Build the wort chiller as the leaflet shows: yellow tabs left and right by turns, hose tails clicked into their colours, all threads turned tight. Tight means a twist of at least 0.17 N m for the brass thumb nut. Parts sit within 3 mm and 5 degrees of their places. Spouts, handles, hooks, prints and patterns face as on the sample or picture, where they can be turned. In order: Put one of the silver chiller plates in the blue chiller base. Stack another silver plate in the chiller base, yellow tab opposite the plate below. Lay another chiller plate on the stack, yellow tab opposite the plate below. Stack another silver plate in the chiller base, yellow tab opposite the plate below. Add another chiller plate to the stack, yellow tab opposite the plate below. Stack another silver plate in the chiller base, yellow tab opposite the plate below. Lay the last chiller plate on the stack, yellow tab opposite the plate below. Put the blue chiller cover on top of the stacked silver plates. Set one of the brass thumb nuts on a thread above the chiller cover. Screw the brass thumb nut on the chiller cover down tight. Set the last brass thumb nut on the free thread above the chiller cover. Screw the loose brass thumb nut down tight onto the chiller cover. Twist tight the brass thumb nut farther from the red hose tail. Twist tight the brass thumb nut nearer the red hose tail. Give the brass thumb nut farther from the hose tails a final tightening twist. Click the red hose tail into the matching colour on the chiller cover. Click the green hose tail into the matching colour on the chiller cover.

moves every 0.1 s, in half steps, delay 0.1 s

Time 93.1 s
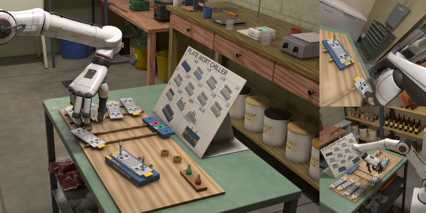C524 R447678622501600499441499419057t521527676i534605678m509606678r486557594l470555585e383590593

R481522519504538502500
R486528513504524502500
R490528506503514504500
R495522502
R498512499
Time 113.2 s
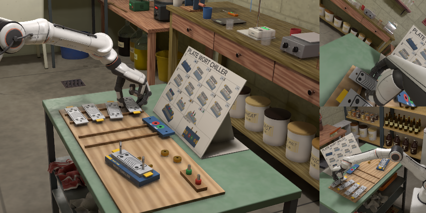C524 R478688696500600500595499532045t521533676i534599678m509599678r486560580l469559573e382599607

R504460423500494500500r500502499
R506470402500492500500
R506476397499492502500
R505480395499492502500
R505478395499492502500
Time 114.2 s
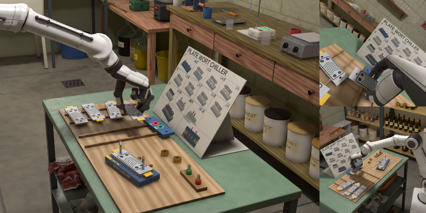C524 R481677644501600501589499546045t521533677i534599678m509599678r486561580l469559572e370577576

R505480399499492502500
R504480396499492502500
R505480395500492500500
R505480395500492500500
R505484395497490501500
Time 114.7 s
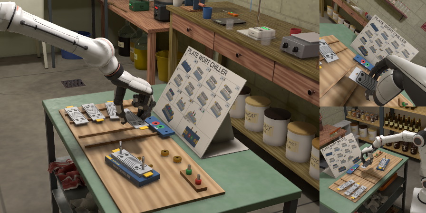C524 R483672615501600501585499553045t521533677i534599678m509599678r486561580l469559572e364573565

R504488396499490502500
R505492395499492502500
R503494398499492502500
R504496401497492501500
R505498412497494501500
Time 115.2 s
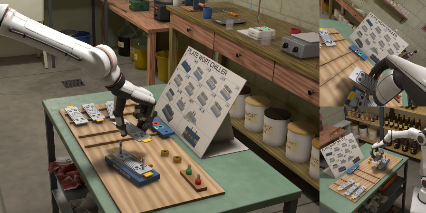C524 R485670584501600501580499560045t521533677i534599678m509599678r486561579l469559572e363572558

R503502425499494502500
R501512446
R501520464497498501500
R499522484497498501500
R499516497
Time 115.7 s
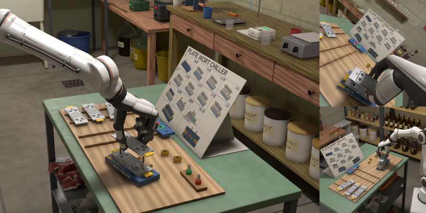C524 R485674574500600500578500562045t521533677i534599678m509599678r486561580l469559572e366573555

R497508501
hold
hold
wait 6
R498498504
hold
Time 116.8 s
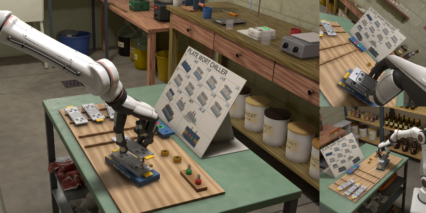C524 R485675574500600500578500562045t521533677i534599678m509599678r486561580l469559572e367574555

R497498501
hold
hold
hold
R498502499
R498504499500502500500
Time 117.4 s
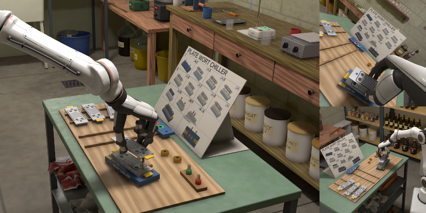C524 R485675574500600500578500562045t521533677i534599678m509599678r486561580l469559572e367574555

R498506499
R497506501
R497506501
R497506501
R498508499
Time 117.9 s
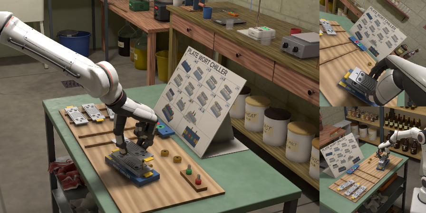C524 R485677574500600500579500562045t521533677i534599678m509599678r486561580l469559572e367574555

R498506499
R498502499
hold
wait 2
R499502502
R499506502
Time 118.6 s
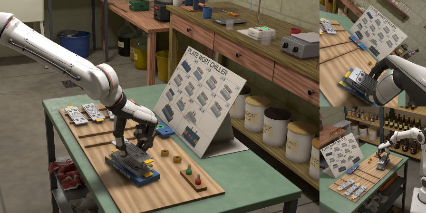C524 R485678574500600500579500562045t521533677i534599678m509599678r486561580l469559572e368574555

R497508501
R498508499
R498508499
R498508499
R497508501
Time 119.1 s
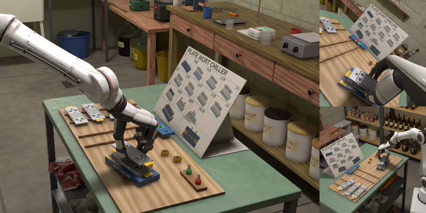C524 R485681574500600500579500562045t521533677i534599678m509599678r486561580l469559572e369574555

R499510502
R499510502
R498508499
R498508499t504534490i497482495m500485495
R498510499
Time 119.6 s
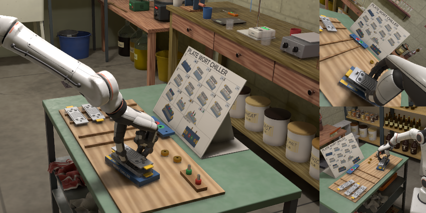C524 R485684574500600500579500562045t521533677i534599678m509599678r486561580l469559572e370575555

R497510501
R497508501501500498500
R497508501
R498508499
R498506499
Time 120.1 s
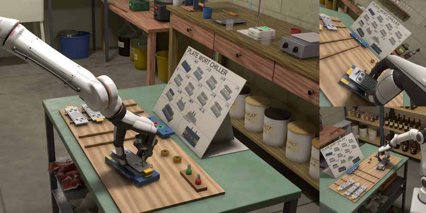C524 R485687574500600500579500562045t522533677i533599678m509599678r486561580l469559572e371575555

hold
hold
Rt502526494i499486497m500489497
Rt501509498i500495499m500496499
Rt500499500i500501500m500501500
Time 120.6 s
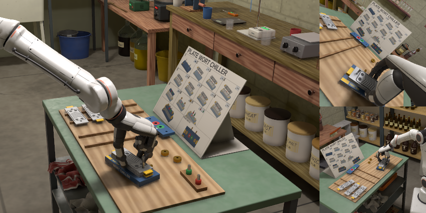C524 R485688574500600500579500562046t521533677i533599678m509600678r486561580l469559572e371575555

Rt500499500m500501500
Rt500499500i499502500m500502500
Rt500499500i500502500m500502500
Rt500498500i500503500m500503500
Rt500498500
Ri500501500m500501500r500499502l500499502
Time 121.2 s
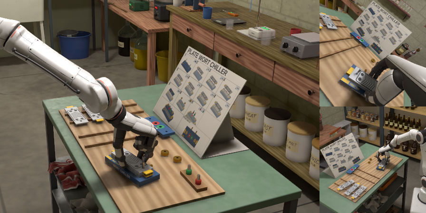C524 R485688574500600500579500562053t521529677i533603678m509604678r486561580l469559572e372575555

Rr500498506l501497504
Rr500498504l501497508
Rt500501500r500498509l501499504
Ri501499500l500500502
R500494500t500498500i501502500m500502500r500499506l500500502
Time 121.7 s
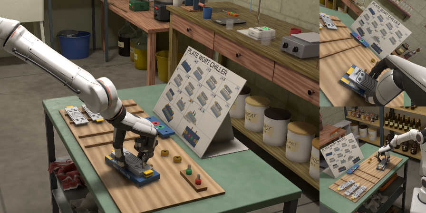C524 R485688574500600500579500562054t521529677i533604678m509604678r486558588l469556579e372575555

R500474500t500498500r500500503
R497450501r500500503l501500502
R496428512500502500500l501500502
R492422528499504502500l501500502
R487444561499506502500l500500503
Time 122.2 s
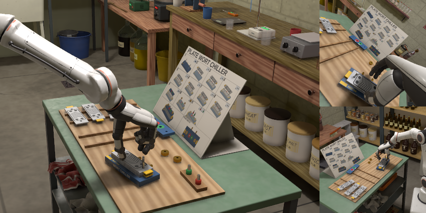C524 R485676576500600501579499561057t521527677i534606678m509606678r486557594l470556582e365573556

R479476588498510499500
R476496603498512499500
R478498603500510500500
R478502603500510500500
R477504601501512498500
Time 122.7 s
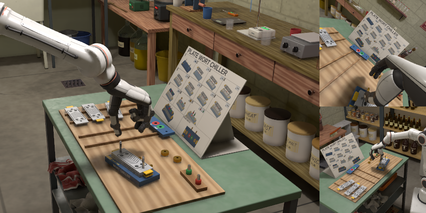C524 R479671604500600499585501552057t521527677i534606678m509606678r486557594l469556585e359571562

R477506601501512498500
R477508601502512501500
R476510603502512501500
R477508601501512498500
R477508601501512498500
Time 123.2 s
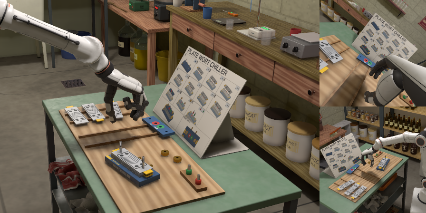C524 R473674632500600499591500542057t521527677i534606678m509606678r486557594l469556585e360572569

R477508601501510498500
R479510602503510499500
R477510601502512501500
R477508601500512500500
R477508601501512498500
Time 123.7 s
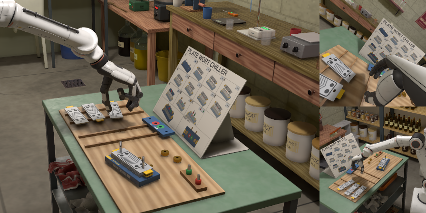C524 R467677661500600499595501532057t521527677i534606678m509606678r486557594l469556585e365577582

R479508597501512498500
R480508591503510499500
R482510583503508499500
R486516567501506498500
R489522546500506500500
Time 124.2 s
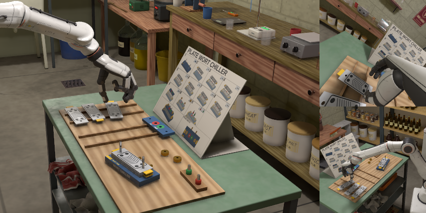C524 R462680685500600499597500523057t521527677i534606678m509606678r486557594l469556585e369584597

R492526528
R496522512
R497516501503500499500
R499508497
hold
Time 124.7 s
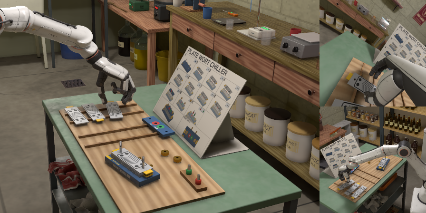C524 R461686689500600500598500521057t521527677i534606678m509606678r486557594l469556585e370587600

hold
R499498497
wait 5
R500498496
hold
hold
hold
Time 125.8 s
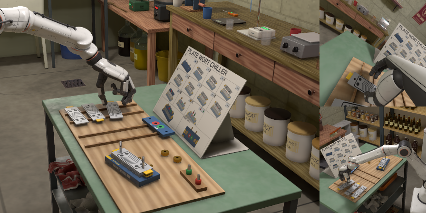C524 R462686689500600500598500521057t521527677i534606678m509606678r486557594l469556585e370587600

R498514495500496500500
R497528494500494500500
R497532494
R497526496
R499520497
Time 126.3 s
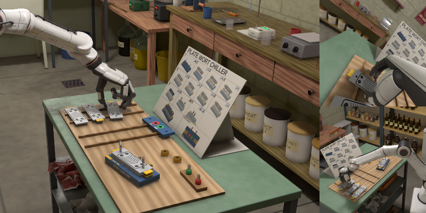C524 R461691688500600500597500524057t521527677i534606678m509606678r486557594l469556585e371588601

R499514497
R499506497
hold
hold
Rt500505500i500494500m499494500
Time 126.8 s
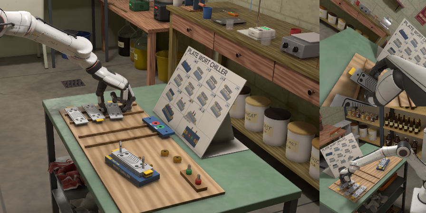C524 R461694688500600500597500523057t521527677i534606678m509606678r486557594l469556585e371588601

hold
Rt500505500i500494500m500494500
Rt500499500i500498500m500499500
Rt500508499i499495499m500496499r500500498l501500499
Rt501518496i499491498m500492497r500500496l501500496
Rt502525494i498488497m500489496r500500496
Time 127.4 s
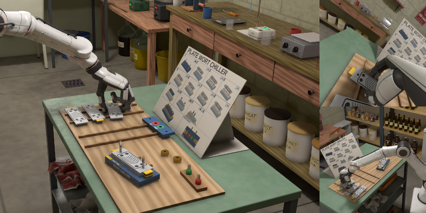C524 R461694688501600500597499523046t522533676i534600678m509600678r486557591l470556582e371588601

Rt502523494r500500496l501501496
Ri499487497m499487496r500500496l501501496
Rr500500496
Rt501523495r500501496l500501497
Rr499501496l500501497
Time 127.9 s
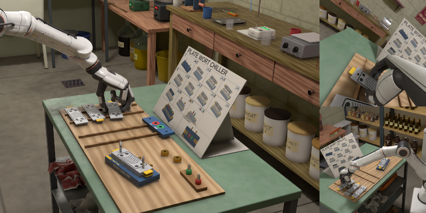C524 R461694688500600500597500523045t522533676i534600678m509600678r486558585l470558577e371588601

hold
R500488496t502531492i498484497m500485495r499501496l500501497
R500466491500498500500t503533491m500484495l500501497
R507450470500496500500i498484496r500502498l500501498
R513450437500494500500i498483496r500502499
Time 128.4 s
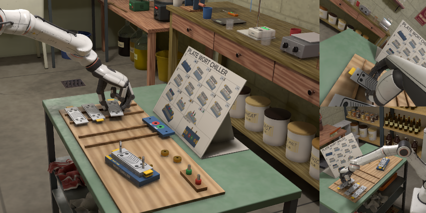C524 R462688685501600500597499525045t521533676i534600678m509600678r486559580l469559573e370585598

R517462410501490503500
R520470400502488501500r499502499
R522474397500490500500
R520476396499490502500
R520476396499488502500
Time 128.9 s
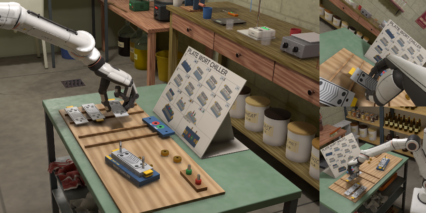C524 R468680656500600500593500536045t521533676i534599678m509600678r485561580l469560573e365576581

R519476397500490500500
R519476397500490500500
R519476399499488502500
R522476397499488502500
R521476398499490502500
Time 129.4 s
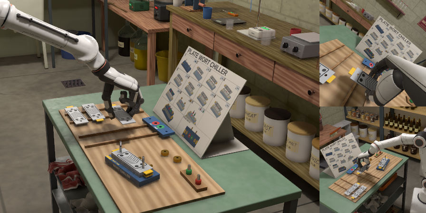C524 R473674631500600501590499544045t521533676i534599678m509600678r485561580l469560573e360572568

R520476396500490500500
R518482396500488500500
R519486397497488501500
R520492396497488501500
R519494397500488500500
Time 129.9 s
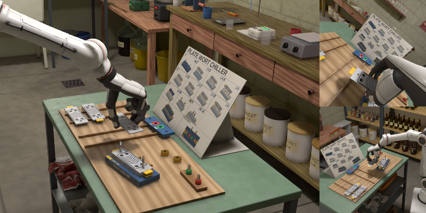C524 R479670602500600501584499554045t521533676i534599678m509600678r485561580l469560573e358571561

R518496399500490500500
R519496406497490501500
R516500416497490501500
R512508434498492499500
R508516454500496500500
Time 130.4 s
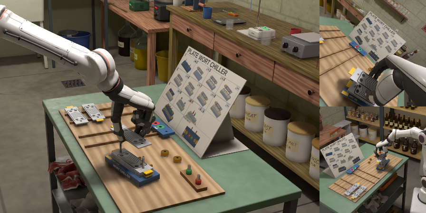C524 R484671577501600501579499562045t521533676i534599678m509600678r485561580l469560573e363572556

R505520473
R500520491
R498514499
hold
R497498501498500499500
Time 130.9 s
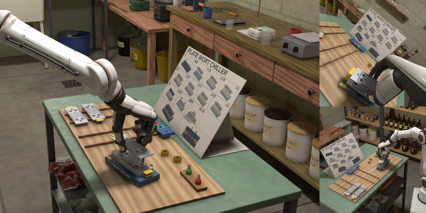C524 R484675575500600501579500562045t521533676i534599678m509600678r485561580l469560573e366573555

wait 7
R497498501
hold
Rt504533491i498484496
hold
hold
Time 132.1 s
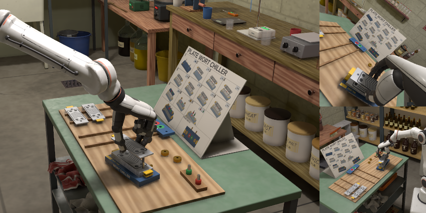C524 R484675575500600500579500562045t522533676i534599678m509599678r485561580l469560573e365573556

R499500502
R497502501
R497506501
R498506499
R498506499
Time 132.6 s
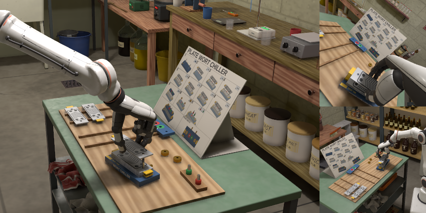C524 R484676575500600500579500562045t522533676i534599678m509599678r485561580l469560573e366573556

R498506499
R498506499
R500506500
R499504502
R497502501
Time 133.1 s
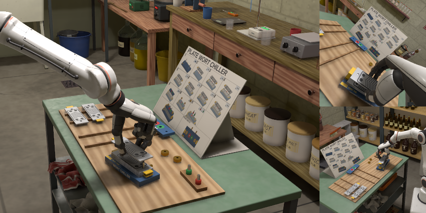C524 R484678575500600500579500562045t522533676i534599678m509599678r485561580l469560573e367573556

hold
hold
hold
R498502499
R498506499
R498508499
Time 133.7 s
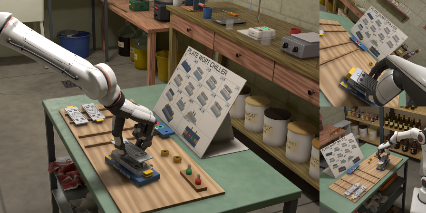C524 R484679575500600500579500562045t522533676i534599678m509599678r485561580l469560573e367574556

R498508499
R498510499
R498510499
R497510501
R497508501
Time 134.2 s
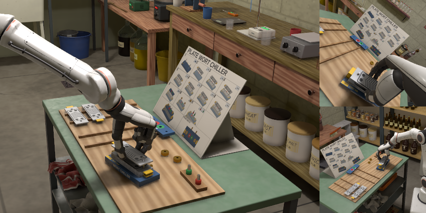C524 R484682575500600500579500562045t522533676i534599678m509599678r485561580l469560573e368574555

R497508501
R498510499
R498510499
R500508500
R498508499
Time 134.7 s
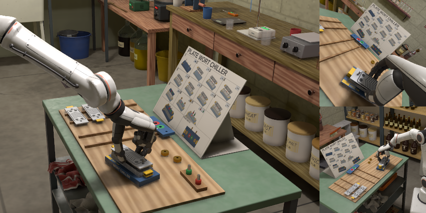C524 R484685575500600500579500562045t522533676i534599678m509599678r485561580l469560573e369575555

R497510501
R497508501
hold
hold
Rt502525494i498488497m499488496
Rt501509498i499496499m500496499
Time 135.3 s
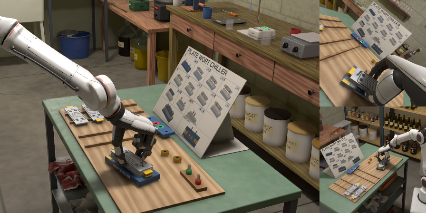C524 R484687575500600500579500562046t522533676i534600678m509600678r485561580l469560573e370575555

Rt500499500i500501500m500501500
Rt500499500m500501500
Rt500498500i500502500m500502500
Rt500498500i500502500m500502500
Rt500498500i500503500m500502500
Ri500501500
Rr501497504l501497504
Rr501496506l500498504
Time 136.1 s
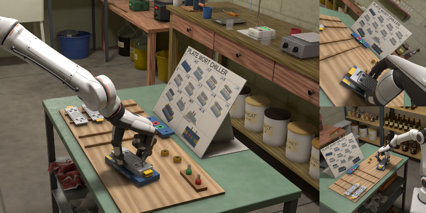C524 R484687575500600500579500562053t522529677i534604678m509603678r485561580l469559573e370575555

Rr501498508l500497508
Rr500499505
Rl501500504
R498494499t500498500i500502500m500502500r499500503l501500502
R498476499r500500503l501500502
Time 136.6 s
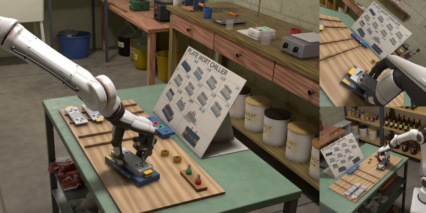C524 R484687575500600500579500562053t522529677i534604678m509604678r486557589l469556581e370575555

R499452502r500500503l501500502
R495432513r500500503l501500502
R487426529500502500500
R475448557499504502500r500500502
R466476584499504502500
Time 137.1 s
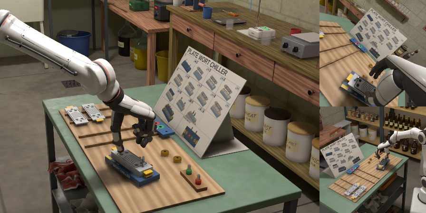C524 R482672580501600500579499561057t522527677i534606678m509605678r486557593l470556584e361572557

R460496594500504500500
R459498596500506500500
R460500594500506500500
R460504594500506500500
R459506596501506498500
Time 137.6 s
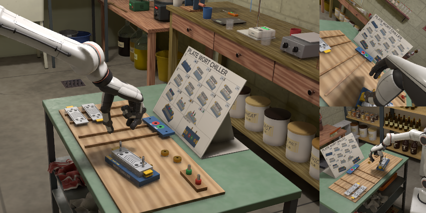C524 R472671605500600499583500556057t522527677i534606678m509605678r486557594l470556584e353570561

R458508593501506498500
R461508592502506501500
R461510592502506501500
R460510594502506501500
R460510594502506501500
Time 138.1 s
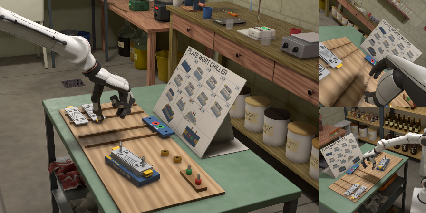C524 R461674631500600499586500551057t522527677i534606678m509605678r486557594l470556584e352570566

R460510594503506499500
R461510592501506498500
R461508592500506500500
R461508592502506501500
R462510591503506499500
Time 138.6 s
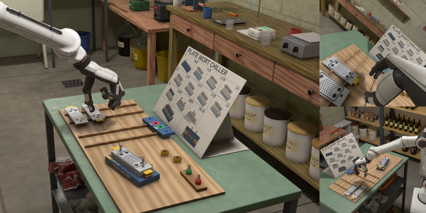C524 R451677658500600499589500546057t522527677i534606678m509605678r486557594l470556584e355572575

R465510585503504499500
R468512574502504501500
R474516559502504501500
R482524540
R488526523
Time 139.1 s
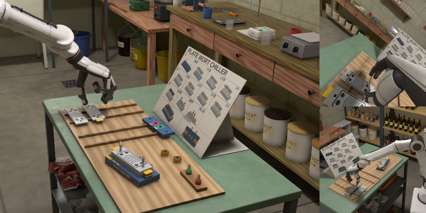C524 R442682680500600499591500542057t522527677i534606678m509605678r486557594l470556584e358576586

R494522508
R497514501
R499508497
hold
hold
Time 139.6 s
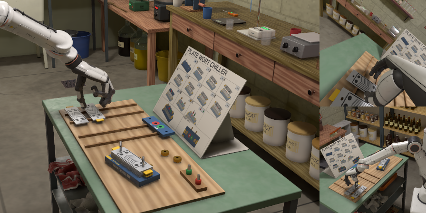C524 R441686681500600500590500543057t522527677i534606678m509605678r486557594l470556584e359577588

hold
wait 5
R500496496
R501496494
hold
R501498498
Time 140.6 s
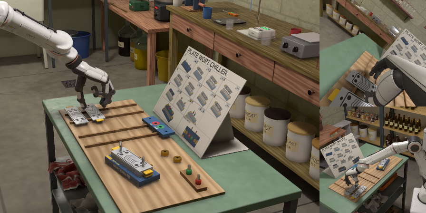C524 R441686681500600500590500543057t522527677i534606678m509605678r486557594l470556584e359576587

hold
R499500497500502500500
R499512497
R501524498
R501524498
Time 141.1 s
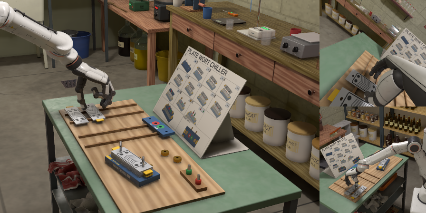C524 R442689681500600500591500542057t522527677i534606678m509605678r486557594l470556584e360577588

R499518497
R499514497
R499514497
R499512497
R499510497
